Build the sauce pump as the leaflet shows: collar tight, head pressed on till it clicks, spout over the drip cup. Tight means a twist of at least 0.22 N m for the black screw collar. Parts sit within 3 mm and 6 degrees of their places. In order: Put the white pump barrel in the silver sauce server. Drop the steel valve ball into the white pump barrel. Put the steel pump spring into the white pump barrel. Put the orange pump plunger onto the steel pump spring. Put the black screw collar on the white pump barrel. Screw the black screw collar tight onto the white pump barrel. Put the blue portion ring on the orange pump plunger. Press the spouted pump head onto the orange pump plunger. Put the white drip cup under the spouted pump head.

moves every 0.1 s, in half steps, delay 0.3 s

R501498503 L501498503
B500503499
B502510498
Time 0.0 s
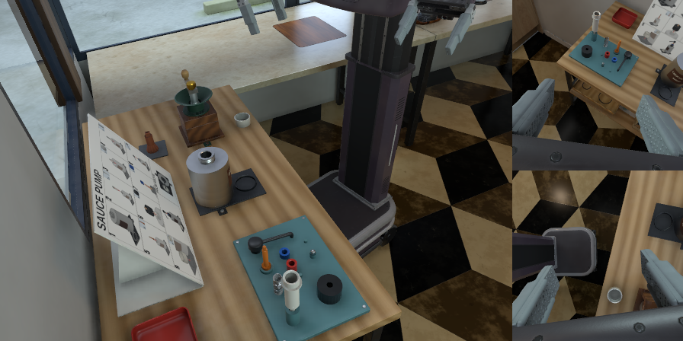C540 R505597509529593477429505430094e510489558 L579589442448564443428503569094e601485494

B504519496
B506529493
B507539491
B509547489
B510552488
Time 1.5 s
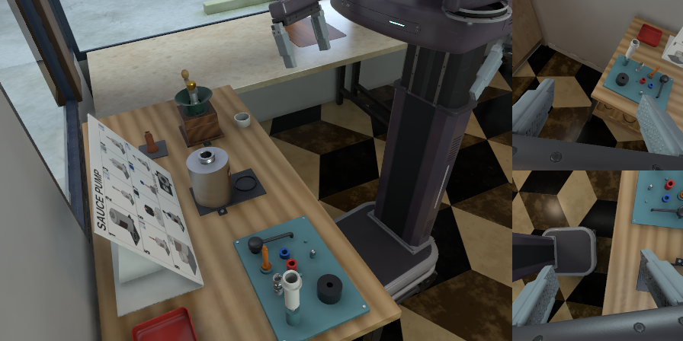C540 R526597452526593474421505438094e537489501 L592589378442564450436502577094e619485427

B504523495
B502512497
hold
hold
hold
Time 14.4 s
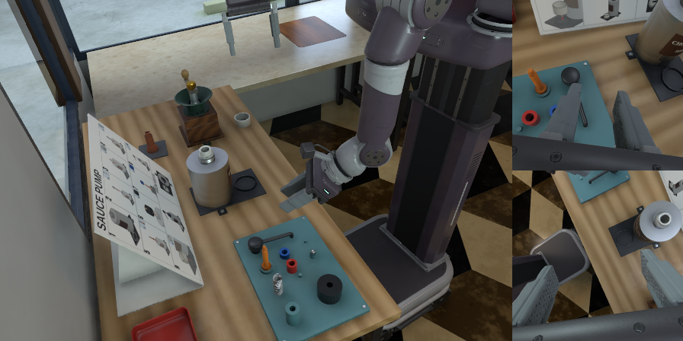C540 R495597470510593464401506488094e529488506 L510661404426566507508499600038e561554405

L546534459499490497500
L528520475498494499500
L513510489
hold
hold
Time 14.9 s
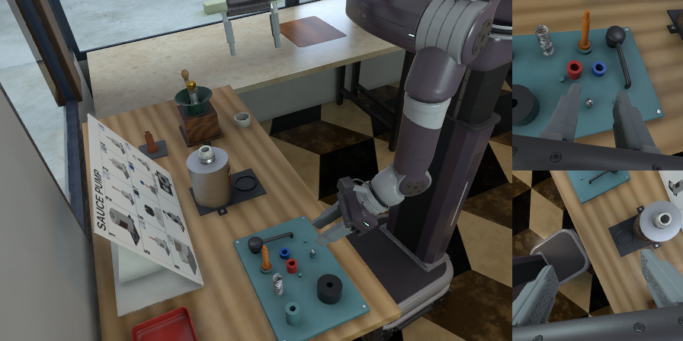C540 R495597470509593464401505488094e530488506 L524671392426568499498500600038e572564397

hold
hold
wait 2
L501498503
hold
hold
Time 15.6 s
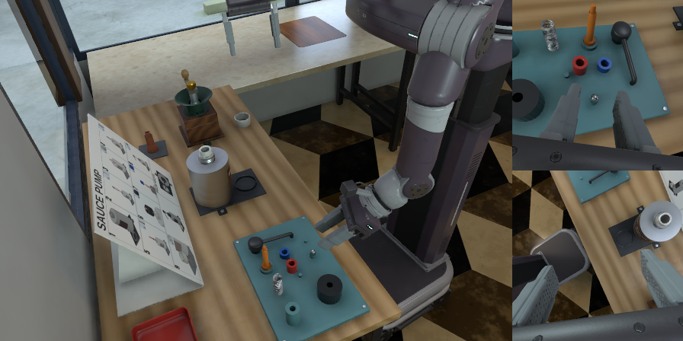C540 R495597470509593464401505488094e530488506 L524672391427568498498500600038e572564397

hold
L496506500502500501497
L487518499502500501491
L477534501500500500500
L474544501
L481538501
L490524501
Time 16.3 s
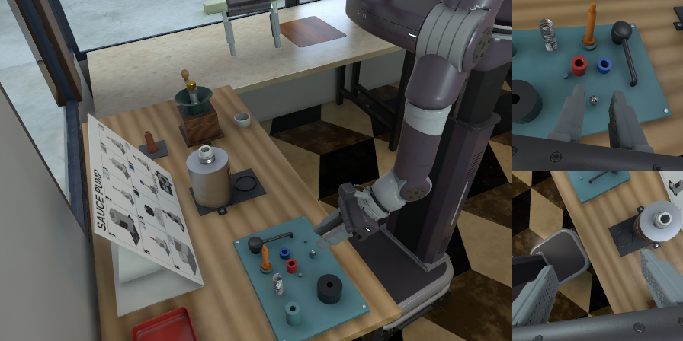C540 R495597470509593464401505488094e530488506 L522675391426568499498500600029e570569398

L497510501
L502504501
hold
hold
L500498500500500500479
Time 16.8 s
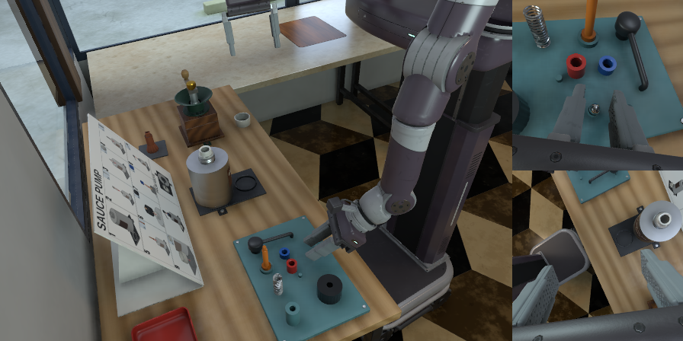C540 R495597470509593464401505488094e530488506 L518683391426568498498500600029e569575399

hold
hold
hold
hold
L502498501500500500496
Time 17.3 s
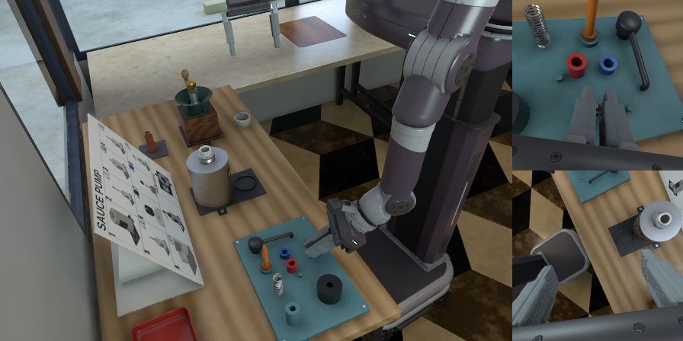C540 R495597470509593464401505488094e530488506 L518683391427568498498500600011e569575399

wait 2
L502488501
L502476501
L500456504
L493440508
L478426522500504500500
L461422540500508500500
L445432556500512500500
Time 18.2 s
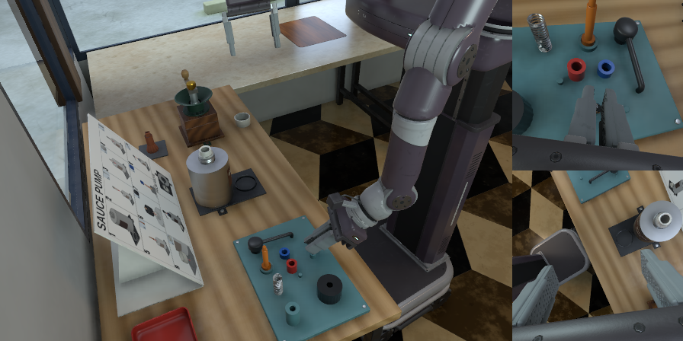C540 R495597470510593464401506488094e530488506 L518676391427568498497500600011e568567400

L433446565501516503500
L427454571501518503500
L429460572502518501500
L429464572500518500500
L428462574500518500500
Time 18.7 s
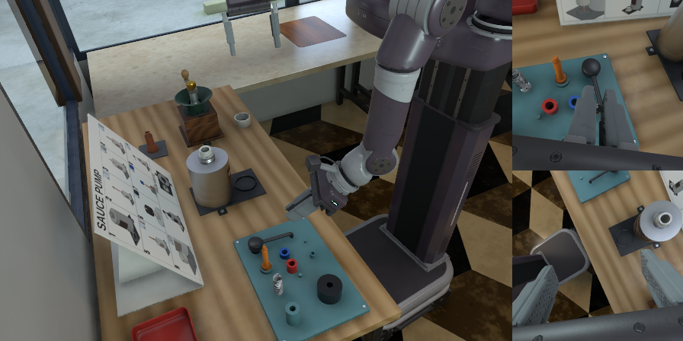C540 R495597471510593464401506488094e530488506 L504660404427568505507500600011e560552410

L428462574502518501500
L430464575502520501500
L431464573500520500500
L429462572500518500500
L429462572502518501500
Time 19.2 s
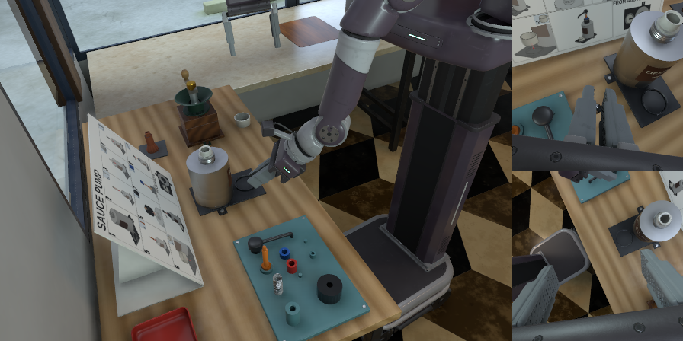C540 R495597471509593464401505488094e530488506 L485650423429568516522500597011e552547422

L432464572502518501500
L433476570500516500500
L438490564499512502500
L454508548501508503500
L473522526
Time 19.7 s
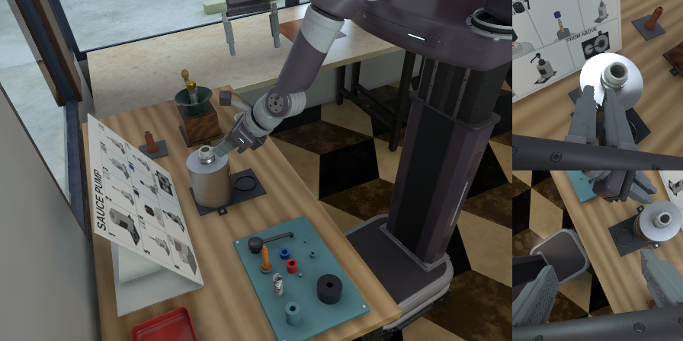C540 R495597471509593464401505488094e530488506 L465642442433568528539500592011e543546431

L490524510
L500518500
L504508498
hold
hold
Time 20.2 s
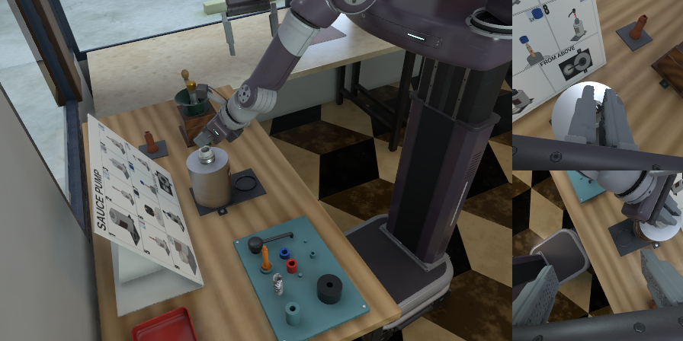C540 R495597471509593464401505488094e530488506 L456646451434568532543500590011e540554434

hold
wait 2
L505498499
hold
hold
L503498499
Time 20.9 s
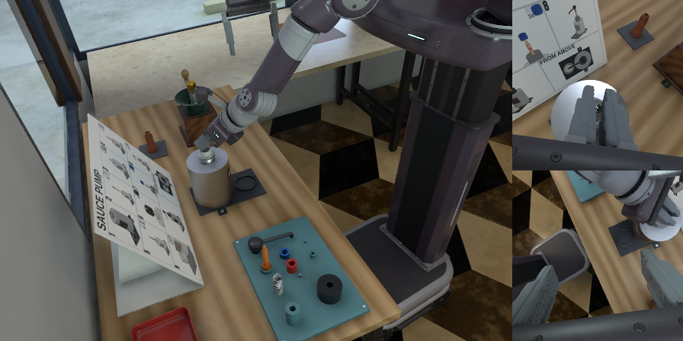C540 R495597471510593464401506488094e530488506 L456647451433568532543500590011e540555434

hold
L503498499500500500528
hold
hold
hold
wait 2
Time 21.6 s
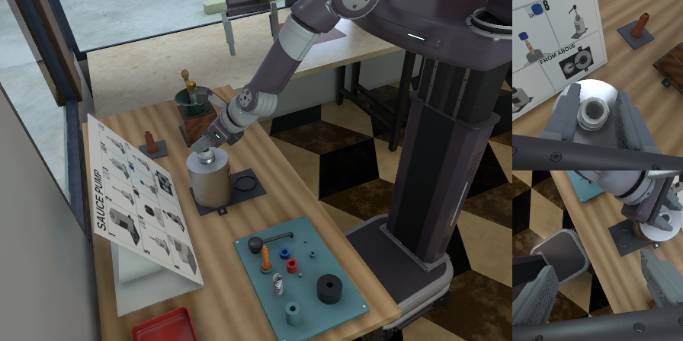C540 R495597471510593464401505488094e530488506 L456647451434568532543500590039e540555434

hold
L512488495
L521480487500498500500
L537480463500494500500
L550484441500490500503
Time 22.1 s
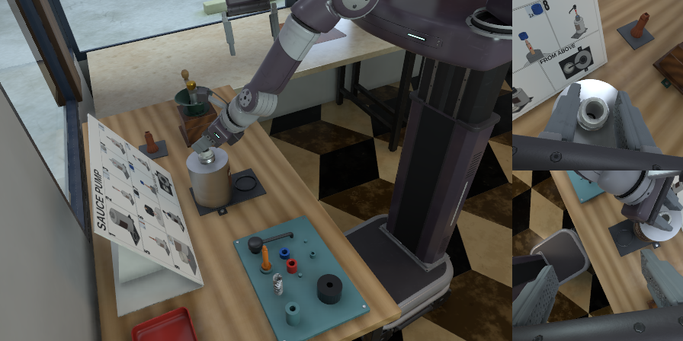C540 R495597471510593464401506488094e530488506 L456646450434568532543500590039e540554434

L554498421502486501500
L552514408501482503500
L553522403499480502500
L551522402499480502500
L554522402501480503500
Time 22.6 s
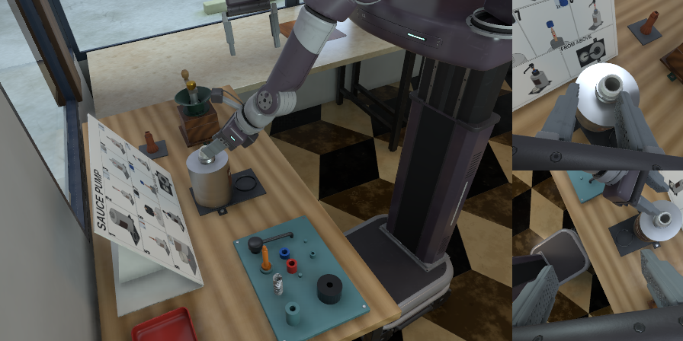C540 R495597471510593464401506488094e530488506 L467644436431567526535500594042e547548426

L553524403501480503503
L553524403499480502500
L553524403500480500500
L552526405500480500500
L552528405499480502500
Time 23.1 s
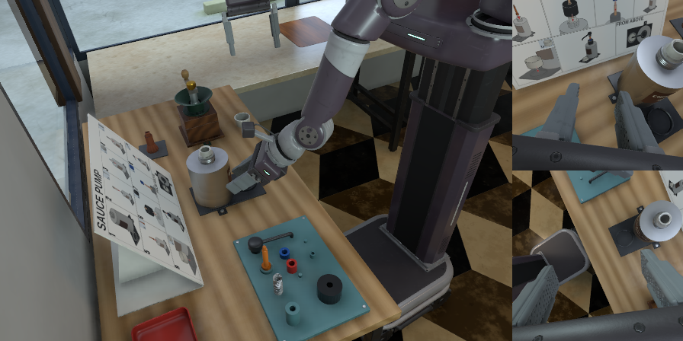C540 R495597471510593464401506488094e530488506 L481650411425565513518500598045e554551413

L553530403499482502500
L552532408499482502500
L549530413499482502500
L542526423499484502500
L532520444499488502500
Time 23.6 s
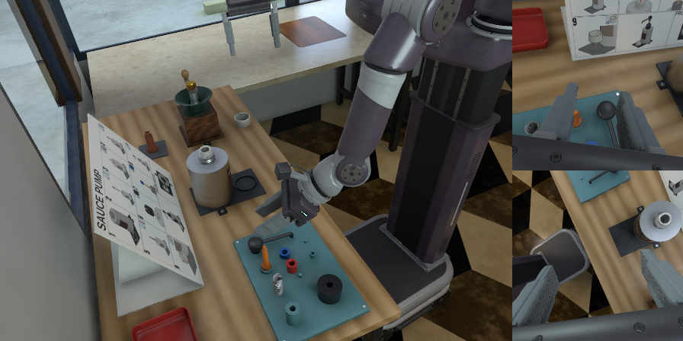C540 R495597471509593464401505488094e530488506 L494658385424565501501500600045e562558399

L522514466500492500500
L509504484
hold
L502498501
hold
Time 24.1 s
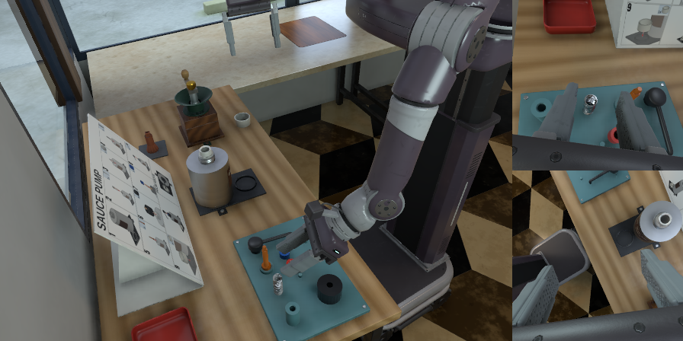C540 R495597470509593464401505488094e530488506 L503664370423564493490499600045e567563393

hold
hold
L501498503
hold
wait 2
L495506501500500500497
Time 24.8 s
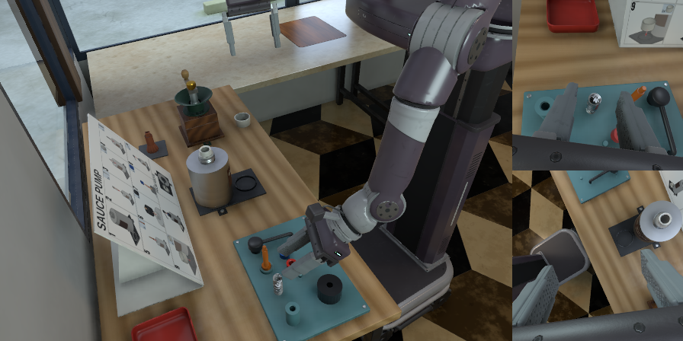C540 R495597470509593464401505488094e530488506 L503664370423564492490500599045e567563393

L487520502500500500491
L479538500
L475548500
L482540499
L493528501
L499512502
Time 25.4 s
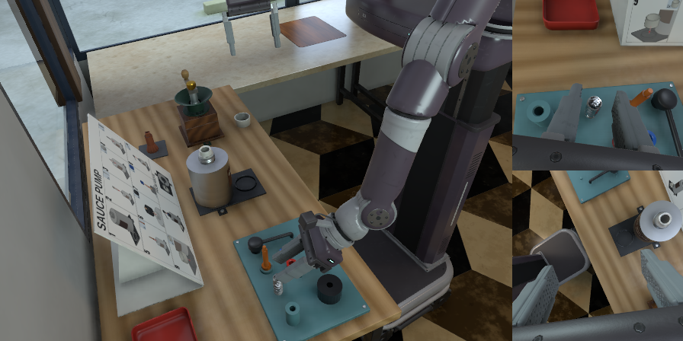C540 R495597470509593464401505488094e530488506 L498672369423564493490499600036e565572394

hold
L502498501
hold
L500500500499500502477
hold
